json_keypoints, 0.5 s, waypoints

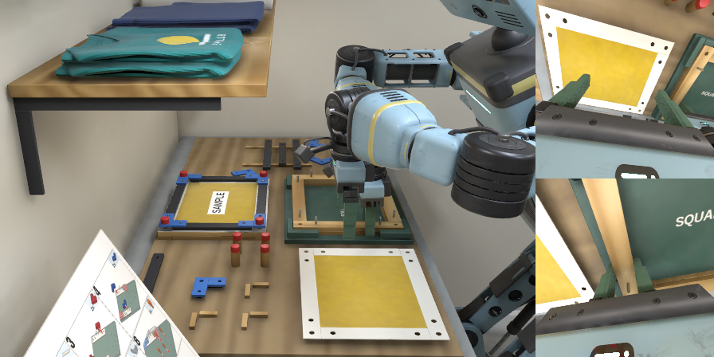R 389 54 41, -5 0 -100, 1 -100 0, 29. L 460 231 153, 0 0 -100, 0 -100 0, 110. Base. Camera 576 1239 655, 3 -92 -39, -100 -3 -1
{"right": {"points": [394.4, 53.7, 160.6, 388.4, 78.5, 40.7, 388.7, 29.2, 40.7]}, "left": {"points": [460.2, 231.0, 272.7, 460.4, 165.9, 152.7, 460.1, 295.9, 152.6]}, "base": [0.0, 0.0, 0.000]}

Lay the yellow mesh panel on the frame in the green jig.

{"right": {"points": [394.4, 53.7, 161.6, 388.3, 90.4, 41.8, 388.7, 17.4, 41.7]}, "left": {"points": [460.0, 232.0, 272.7, 459.9, 166.9, 152.7, 460.2, 296.9, 152.6]}, "base": [0.0, -0.1, 0.000]}
